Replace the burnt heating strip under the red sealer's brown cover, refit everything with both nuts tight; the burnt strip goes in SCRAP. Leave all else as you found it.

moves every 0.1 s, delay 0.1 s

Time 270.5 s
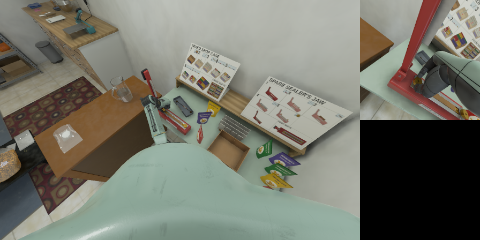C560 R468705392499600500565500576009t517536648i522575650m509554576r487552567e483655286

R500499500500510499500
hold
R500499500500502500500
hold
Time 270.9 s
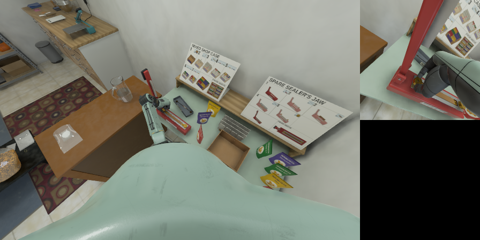C560 R468705392500600500572500570009t518536648i522575650m509554576r487552567e482653288

Rt509530489i504472489
hold
hold
hold
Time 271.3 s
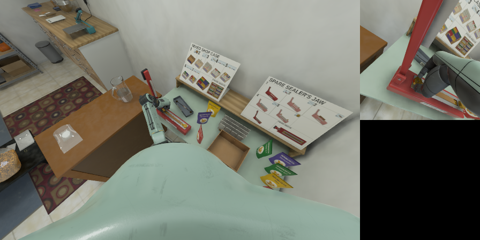C560 R468705392500600500572500569010t519536648i521575650m509554576r487552567e482653288

hold
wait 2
R500499500500504500500
R500499500500509500500
R500499500500510500500
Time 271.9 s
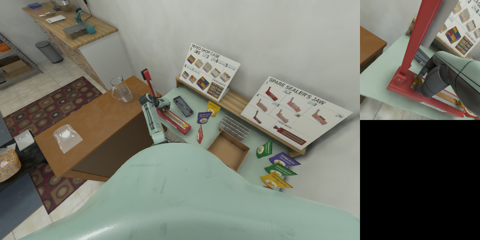C560 R468705392500600500575500566010t519536648i521575650m509554576r487552567e481652290

R500498500500510500500
R500499500500510500500
R500499500500510500500
R500498500500510500500
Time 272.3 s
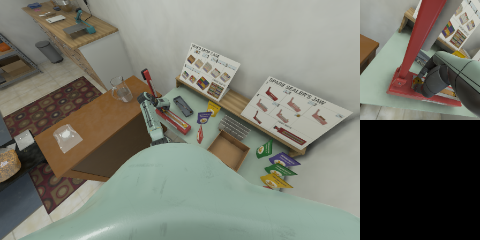C560 R468705392500600500584500554010t519536648i521575650m509554576r487552567e479650293

R500499500499510500500
R500499500499509500500
R500498500500509500500
R500499500500510500500
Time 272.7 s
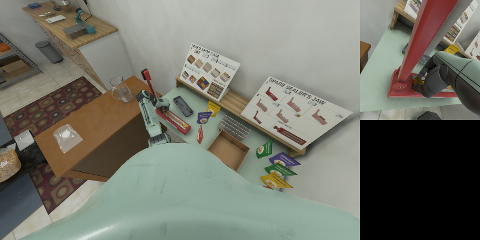C560 R468705392500600500591500542010t519536648i521575650m509554576r487552567e476647297

R500499500500510500500
hold
hold
hold
